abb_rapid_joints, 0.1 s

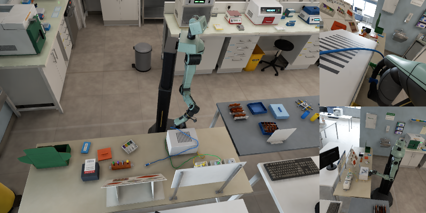R joints 74 -11 123 -38 -95 89, 63 -396 49, 7 -29 -95, -97 -24 0, 0, tips 20 42 128, 26 69 130, 8 54 76, -13 52 67. Torso joints 711. Base. Camera -34 -1465 1571, -6 66 -75, 99 16 6
MoveAbsJ [73.9,-10.6,122.6,-38.0,-94.8,88.8], vmax, fine, tool0;
g_MoveTo 0.4;
Set_thumb [20.2,42.4,128.1];
Set_index [26.4,69.2,130.3];
Set_middle [8.1,54.4,75.7];
Set_ring [-13.4,52.2,67.1];
Set_torso [710.9];
Set_base [0.0,0.0,0.0];

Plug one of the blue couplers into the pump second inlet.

MoveAbsJ [73.9,-10.0,122.2,-37.9,-94.7,88.7], vmax, fine, tool0;
g_MoveTo 0.0;
Set_thumb [25.2,60.6,119.1];
Set_index [27.5,52.3,119.6];
Set_middle [8.2,54.5,75.6];
Set_ring [-13.4,52.3,67.1];
